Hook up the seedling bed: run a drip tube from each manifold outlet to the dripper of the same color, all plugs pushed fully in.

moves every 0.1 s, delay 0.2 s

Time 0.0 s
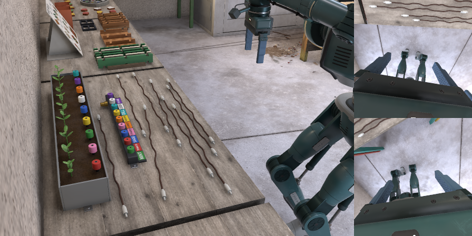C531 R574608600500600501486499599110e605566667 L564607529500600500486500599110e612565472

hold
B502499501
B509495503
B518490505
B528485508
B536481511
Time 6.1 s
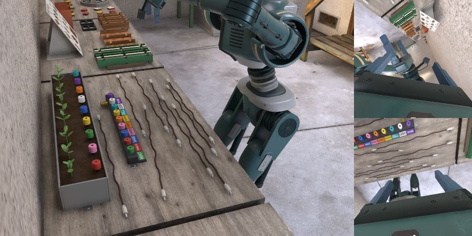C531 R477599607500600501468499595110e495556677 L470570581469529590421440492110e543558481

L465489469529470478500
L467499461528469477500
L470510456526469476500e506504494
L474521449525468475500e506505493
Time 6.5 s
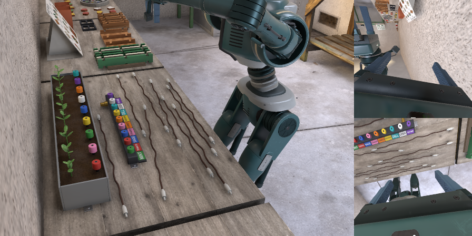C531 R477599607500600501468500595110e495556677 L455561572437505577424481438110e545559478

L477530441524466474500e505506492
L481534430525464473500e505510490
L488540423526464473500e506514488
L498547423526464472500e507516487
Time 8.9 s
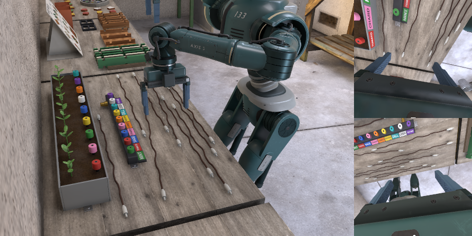C531 R477599607500600501468500595110e495556677 L494632482503600492595500532110e562584459

R501501498499500499500
R503503495497501497500
R505504492495502495500
R508506488493503493500
R510507484491504491500
R513507480489506489500
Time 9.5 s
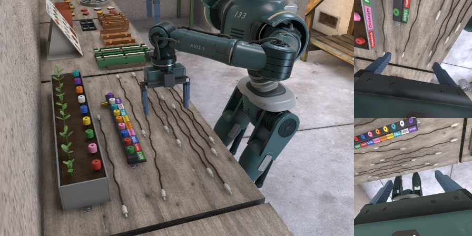C531 R478600605504600497470505595110e494557678 L494632482503600492595500532110e562584459

R515507477488507486500
R516505475486509484500
R517501472484511482500
R517497470484512480500e496513504
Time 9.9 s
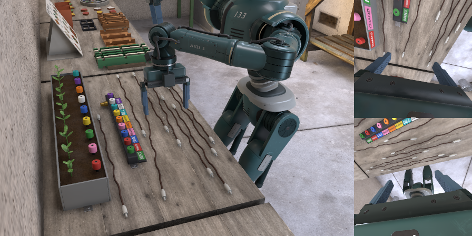C531 R484603596520596481480523595110e492562678 L494632482503600492595500532110e562584459

R515493468484514478500e496513504
R512488467483516477500e496515505
R508483467483517476500
R503479468483518476500
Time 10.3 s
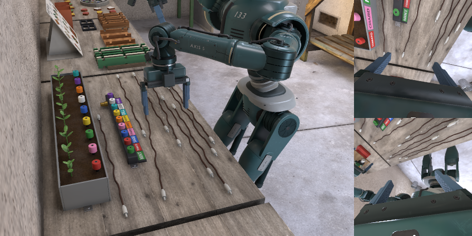C531 R491602583540579454508547588110e489568680 L494632482503600492595500532110e562585459

R498476469483519477500
R494473471483520478500e499511504
R489471473484520479500e500507504
R484471476485521480500
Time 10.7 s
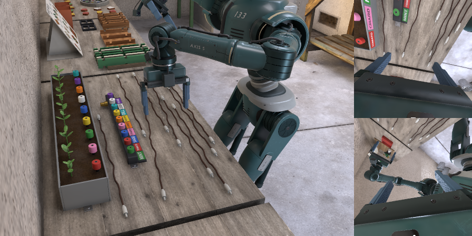C531 R493594569546548426548557567110e487575681 L494632482503600492595500532110e562584459

R481471480485522481500
R478472484486522482500
R475475488487522483500
R472478492488523483500
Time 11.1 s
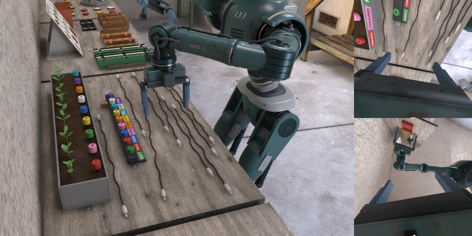C531 R487581558529517406581548534110e487578682 L494632482503600492595500532110e562584459

R470482497489523483500
R468487502490524483500
R467492507492524483500e500502501
R467498512493525482500
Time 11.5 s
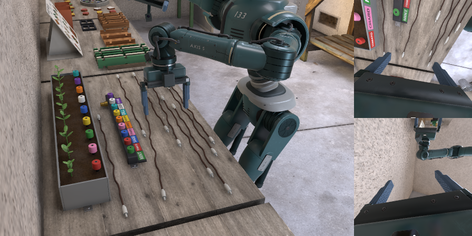C531 R475571555497496400596527496110e487580683 L494632482503600492595500532110e562584459

R467506517495525481500
R467512521496525481500e500503500
R468518524497526480500e498504498
R468526528498527477500e498502499
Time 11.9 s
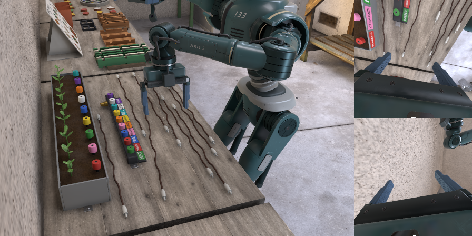C531 R461570559460492409592499460110e487580683 L494632482503600492595500532110e562584459

R469533532498527473500e498501498
R469544535498529468500
R472553536498531464500
R478556534498530462500
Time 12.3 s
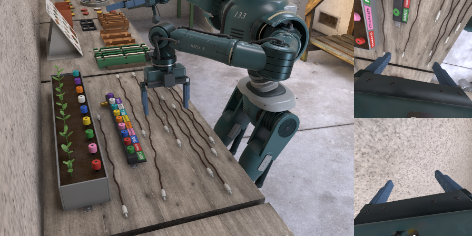C531 R447581571428509432563469429110e487582683 L494632482503600492595500532110e562585459

R487553530497528463500e493499487
R494549526497528465500e493496487
R501543521497526468500e493496486
R507537517497524471500e494498488
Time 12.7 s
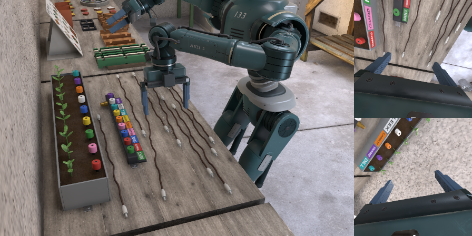C531 R437604586421551465503447416110e484582679 L494632482503600492595500532110e562584459

R511532515498524473500e494498488
R513527512499522475500e494498486
R515522509499520477500e495500489
R516517508500519479500e496499490
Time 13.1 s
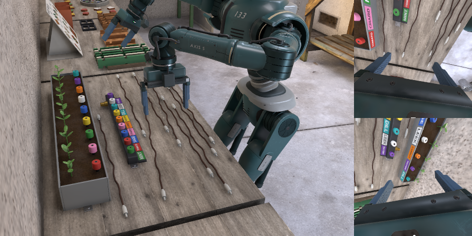C531 R439621594443581489449454427110e481581673 L494632482503600492595500532110e562584459

R517512507501517481500e496499490
R516509505501515484500e497499492
R515507503501513486500e497499492
R513505502501511488500e498498494
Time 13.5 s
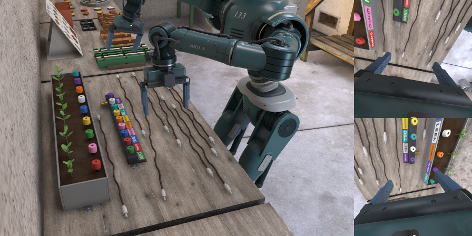C531 R446629597471596501419476447110e479580669 L494632482503600492595500532110e562584459

R511503502502509490500
R508501501501508492500
R507501501501506494500
R505501501501504496500
